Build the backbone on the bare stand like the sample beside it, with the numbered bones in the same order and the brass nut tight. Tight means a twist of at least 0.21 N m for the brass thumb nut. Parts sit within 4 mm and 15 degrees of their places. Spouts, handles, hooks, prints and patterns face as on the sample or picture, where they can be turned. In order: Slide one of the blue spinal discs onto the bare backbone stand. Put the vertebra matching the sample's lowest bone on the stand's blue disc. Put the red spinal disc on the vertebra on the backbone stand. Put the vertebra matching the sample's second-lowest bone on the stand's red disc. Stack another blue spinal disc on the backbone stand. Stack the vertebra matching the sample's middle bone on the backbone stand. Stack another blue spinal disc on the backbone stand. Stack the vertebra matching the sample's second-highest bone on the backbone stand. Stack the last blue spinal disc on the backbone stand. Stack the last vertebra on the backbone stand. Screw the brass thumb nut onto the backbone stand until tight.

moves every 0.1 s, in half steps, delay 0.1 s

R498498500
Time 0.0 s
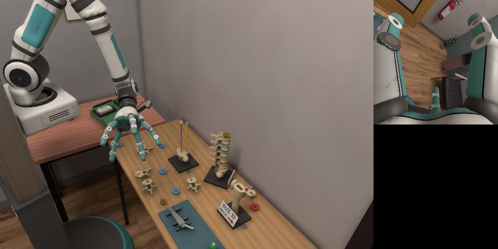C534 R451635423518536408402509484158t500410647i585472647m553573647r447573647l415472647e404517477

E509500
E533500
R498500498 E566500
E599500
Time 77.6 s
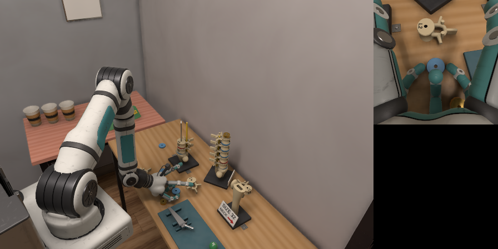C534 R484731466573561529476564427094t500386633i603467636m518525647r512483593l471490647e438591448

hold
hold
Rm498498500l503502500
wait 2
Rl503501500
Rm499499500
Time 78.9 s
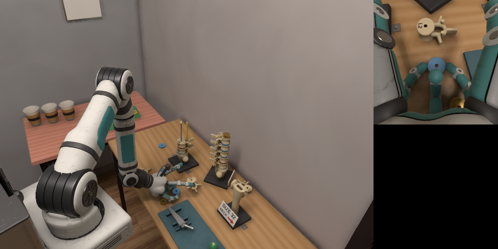C534 R484732466573561529476564427093t500386633i603467636m517523647r512483593l475492648e439591448

hold
hold
R500488497
R500474500
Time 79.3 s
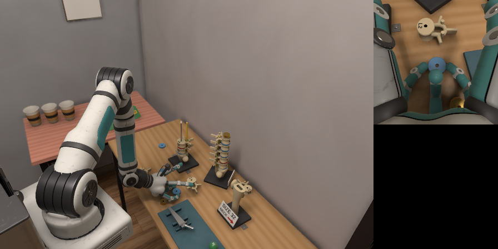C534 R484732466573561529476564427093t500386633i603467636m518523647r512483593l477493648e439591448

R499448506500498503500
R496424514498494507500
R491412528496490511500
R489410540494486512500
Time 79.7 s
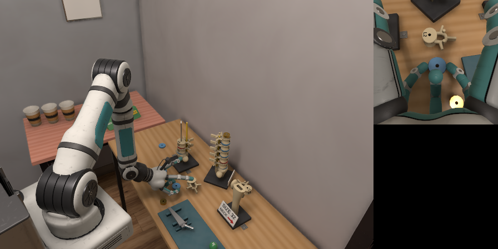C534 R484722468571563530476563426094t500386633i603467636m518524648r512483593l477493648e438580442

R486410547496482511500
R488412548498480510500
R488412548499482506500
R488412548500482503500
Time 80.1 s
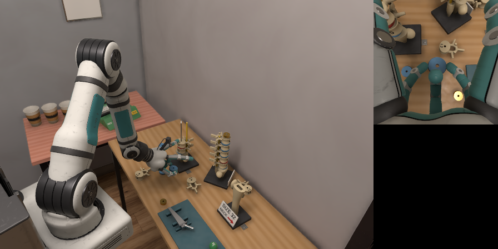C534 R481703478562570536481558421094t500386633i603467636m518524648r512483593l477493648e436561427

R489412550503482500500
R493412552503482497500
R499412552505484496500
R503414554505486493500
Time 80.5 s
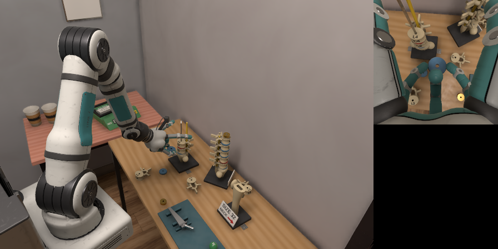C534 R478684489556570545491559420094t500386633i603467636m518524648r512483593l477493648e432551414

R507416553507486489500
R510420554508488488500
R518438547508492491500
R522462536
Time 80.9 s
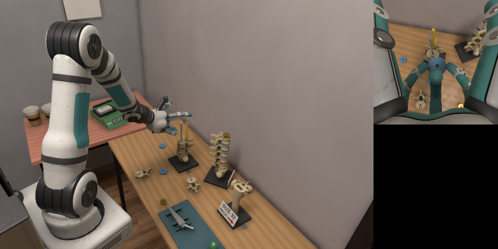C534 R479666501556564553503562422094t500386633i603467636m518524648r512483593l477493648e431547406

R515482519502498499500
R505492503502498499500
hold
hold
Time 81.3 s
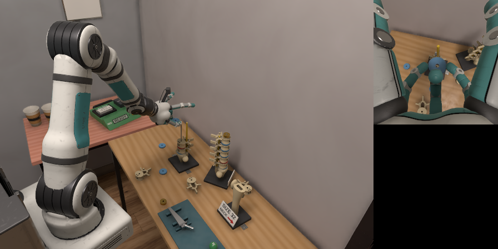C534 R482662507556562556506564423094t500386633i603467636m518524648r512483593l477493648e431547406

R500498497
hold
hold
R509498508
R521498519
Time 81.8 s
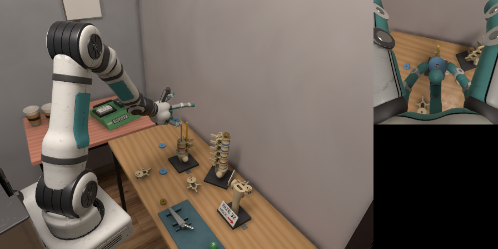C534 R483661507556561556506564423094t500386633i603467636m518524648r512483593l477493648e431547406

R527500527
R526504526
R518506519
R510508510
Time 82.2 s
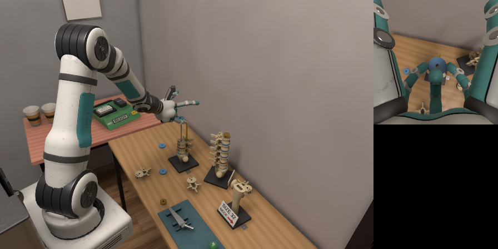C534 R488662513556562556506564423094t500386633i603467636m518524648r512483593l477493648e434549410

R504508502
R500510497
R499512496
R500516497
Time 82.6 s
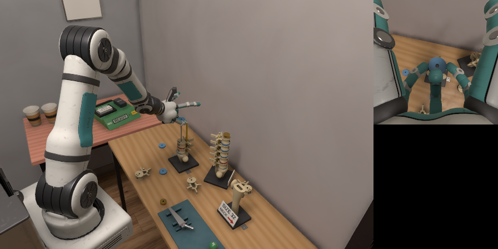C534 R489665514556561556506564423094t500386633i603467636m518524648r512483593l477493648e435551413

R500528497
R500542497
R500556497
R500562497
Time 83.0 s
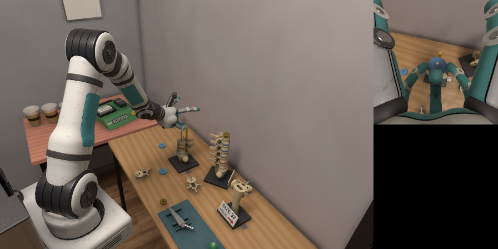C534 R489672514556561556506564423094t500386633i603467636m518524648r512483593l477493648e436553417

R499566496
R499566496
R500562497
R500554497
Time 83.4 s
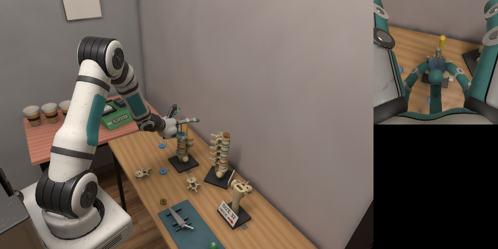C534 R489687514556561556506564423094t500386633i603467636m518524648r512483593l477493648e439561426

R500538497
R499522496
hold
R500500497
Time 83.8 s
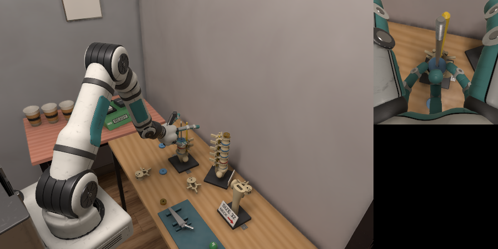C534 R489695514556561556506564423094t500386633i603467636m518523647r512483593l477492648e440567431

Rt500499499l502501498
hold
hold
Rm502503499l497499499
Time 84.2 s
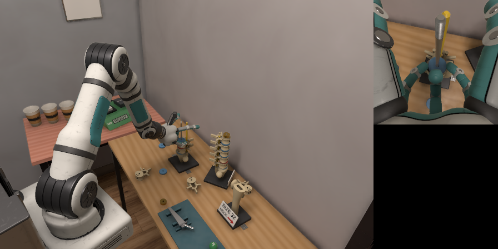C534 R489695514556561556506564423094t500385632i603467636m518523647r512483593l477492647e440567431

hold
hold
Rm502503500l497499500
Rm502504500l497499500
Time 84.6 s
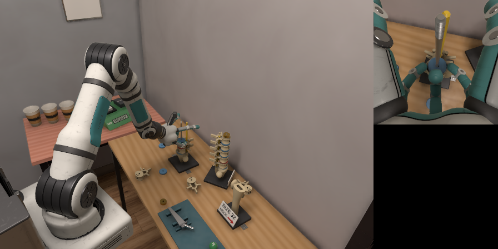C534 R489695514556561556506564423096t500385632i603467636m520526646r512483593l475491646e440567431

Rm502504500l497499500
Rm502504500l497499500
Rm502504500l496499500
Rm502504500l496499500
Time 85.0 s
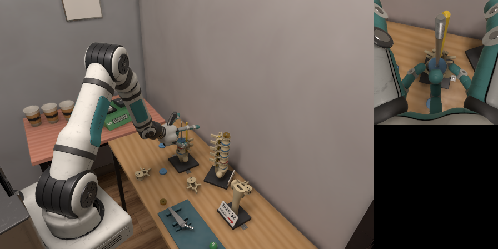C534 R489695514556561556506564423099t500385632i603467636m522530647r512483593l471490646e440567431

Rm502504500l496499500
Rm502503500l496499500
Rl495499500
R498496494t500502502l492497501
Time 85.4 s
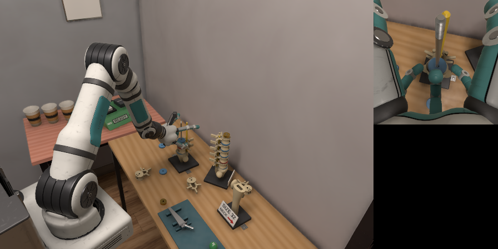C534 R489695514556561556506564423103t500385632i603467636m525534647r512483593l467489646e440567431

R489494486
R477490475
R460482460t500503501
R447478450497498503500l499500500
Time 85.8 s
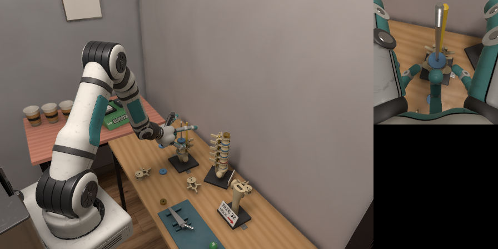C534 R485694511556561556506564423102t500387634i603467636m525535647r512483593l460487647e439565430

R436498449491492508500t500501500
R430522454487486513500t500498499
R428538458487484513500
R426542459488484510500
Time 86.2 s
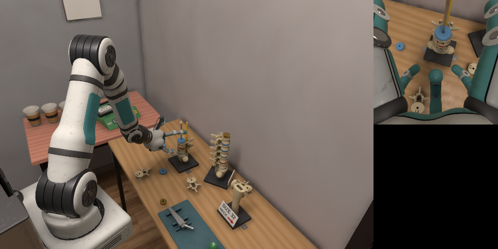C534 R471695501548568555508559420101t500388634i603467636m525535647r512483593l459487647e434559425

R423544459491484508500
R423544459494482505500
R423544459497482503500
R423542459500482500500
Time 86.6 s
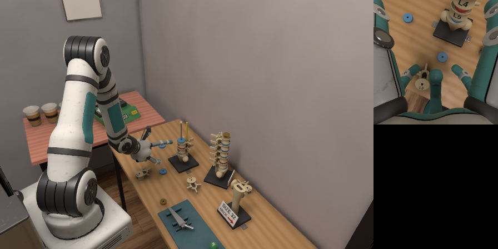C534 R454705492538574556516555418102t500387634i603467636m525535647r512483593l459487647e429561428

R425546461503482500500
R432550467504484499500
R461548483504490499500
R489540499
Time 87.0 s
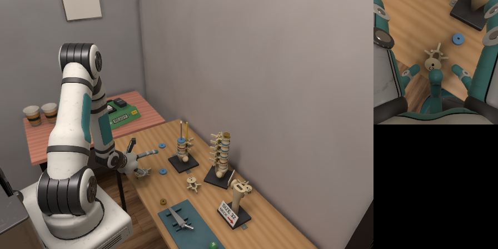C534 R439716485532572562526556421102t500387634i603467636m525535647r512483593l459487647e421568435

R503524503
hold
hold
hold
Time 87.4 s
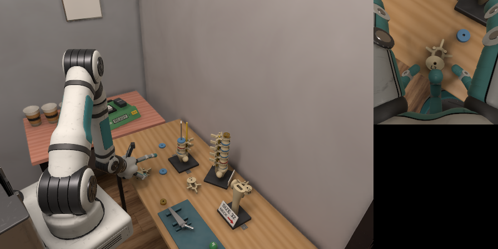C534 R439720486531572562527556422102t500387634i603467636m525535647r512483593l459487647e420574439

hold
R501506502
R502516506
R502522506
R503524503
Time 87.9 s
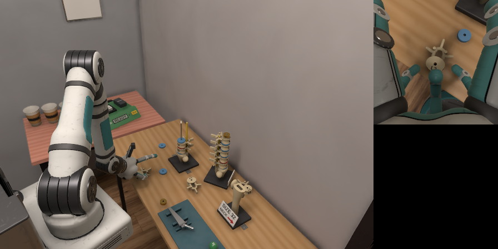C534 R439722487531572562527556422102t500387634i603467636m525535647r512483593l459487647e420575441

R503522503
R501520502
R501516502
R500512500
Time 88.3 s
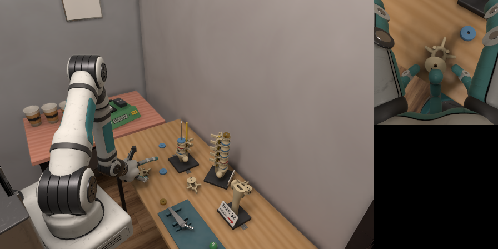C534 R439727488531572562526556422102t500387634i603467636m525535647r512483593l459487647e420580444

R500506497
hold
hold
Rm495493502l508503502
hold
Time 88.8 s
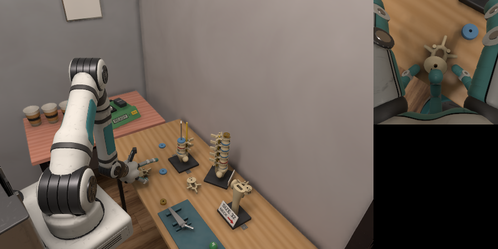C534 R439729488531572562527556422102t500387634i603467636m525535647r512483593l459487647e420582445

hold
Rm495493502l508502502
Rm495493501l508502501
Rm495493501l508502501
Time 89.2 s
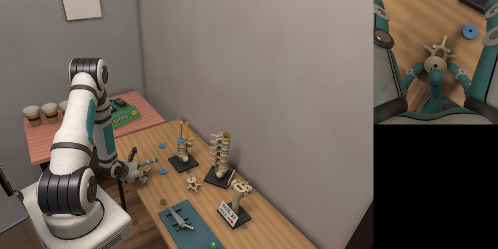C534 R439729488531572562527556422096t500387634i603467636m520528649r512483593l467489649e420582445

Rm495493501l508503501
Rm495493501l508503501
Rl507504500
Rm494494500l507506500
